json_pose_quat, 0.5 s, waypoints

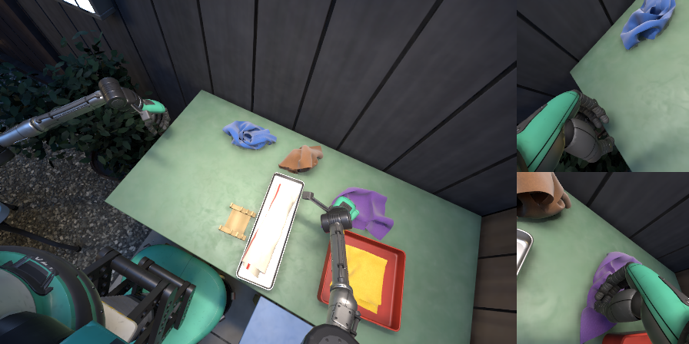R 569 -476 778, -3 -7 -100, 96 -30 -1, 0, tips 15 41 125, 21 55 125, 4 54 125, -12 52 121, -27 53 109. L 548 211 845, -21 4 -98, -96 17 21, 23, tips 15 -28 124, 21 -65 125, 4 -65 125, -13 -66 122, -28 -68 109. Base. Camera 238 -305 1560, 41 15 -90, 45 -89 5
{"right": {"position": [0.569, -0.476, 0.778], "rotation": [0.018, 0.804, 0.593, -0.034], "gripper": 0.000, "thumb": [0.015, 0.041, 0.125], "index": [0.021, 0.055, 0.125], "middle": [0.004, 0.054, 0.125], "ring": [-0.012, 0.052, 0.121], "little": [-0.027, 0.053, 0.109]}, "left": {"position": [0.548, 0.211, 0.845], "rotation": [0.069, 0.637, -0.763, -0.083], "gripper": 0.023, "thumb": [0.015, -0.028, 0.124], "index": [0.021, -0.065, 0.125], "middle": [0.004, -0.065, 0.125], "ring": [-0.013, -0.066, 0.122], "little": [-0.028, -0.068, 0.109]}, "base": [0.000, 0.000, 0.000]}

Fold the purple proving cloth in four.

{"right": {"position": [0.568, -0.476, 0.788], "rotation": [0.023, 0.799, 0.600, -0.023], "gripper": 0.001, "thumb": [0.015, 0.046, 0.125], "index": [0.021, 0.046, 0.125], "middle": [0.004, 0.046, 0.126], "ring": [-0.012, 0.048, 0.121], "little": [-0.027, 0.049, 0.109]}, "left": {"position": [0.548, 0.211, 0.844], "gripper": 0.022, "thumb": [0.015, -0.027, 0.125], "middle": [0.004, -0.066, 0.125], "little": [-0.027, -0.069, 0.110]}}
